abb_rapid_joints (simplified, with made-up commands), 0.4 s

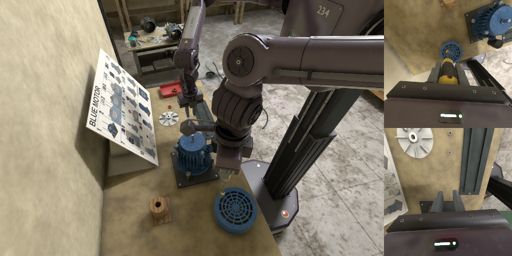R joints 86 40 -123 99 -55 -7 52, 431 -204 140, -1 0 -100, -100 -8 1, 22. L joints 131 49 -131 113 -72 21 124, 448 246 386, -1 -1 -100, -42 -91 1, 32. Torso joints 915. Base. Camera 577 473 821, -14 -65 -75, -97 25 -3
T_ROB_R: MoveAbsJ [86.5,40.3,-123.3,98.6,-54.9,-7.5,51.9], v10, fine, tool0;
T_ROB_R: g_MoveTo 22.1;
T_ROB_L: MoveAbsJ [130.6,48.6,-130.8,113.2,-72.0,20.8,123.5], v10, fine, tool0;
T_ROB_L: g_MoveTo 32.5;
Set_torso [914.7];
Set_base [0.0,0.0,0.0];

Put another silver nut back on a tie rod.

T_ROB_R: MoveAbsJ [76.2,47.8,-122.1,89.6,-47.4,-9.2,40.6], v300, fine, tool0;
T_ROB_L: MoveAbsJ [131.2,48.5,-130.6,113.1,-72.5,21.4,123.4], v10, fine, tool0;
T_ROB_L: g_MoveTo 0.0;
Set_torso [909.9];
